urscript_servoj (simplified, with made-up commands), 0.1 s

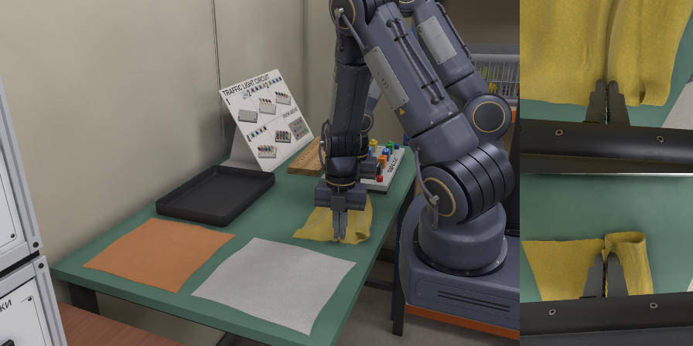R joints -19 37 -10 129 -37 23 126, 339 -146 14, 0 0 -100, -99 -16 0, 3. L joints -37 45 -7 124 -30 25 -21, 318 38 13, 0 0 -100, -99 -15 0, 2. Torso joints 495. Base. Camera 35 970 550, 43 -83 -37, -89 -45 -4
right: servoj([-0.3316, 0.6380, -0.1823, 2.2438, -0.6442, 0.4017, 2.2055])
right: rq_move(249)
left: servoj([-0.6381, 0.7815, -0.1257, 2.1688, -0.5282, 0.4327, -0.3690])
left: rq_move(250)
set_torso([0.495])
set_base([0.000, 0.000, 0.0000])

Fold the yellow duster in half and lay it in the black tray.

right: servoj([-0.3352, 0.5935, -0.1703, 2.2478, -0.6141, 0.4422, 2.2068])
right: rq_move(247)
left: servoj([-0.6306, 0.7408, -0.1020, 2.1693, -0.5228, 0.4769, -0.3967])
left: rq_move(251)
set_base([0.000, 0.000, 0.0002])
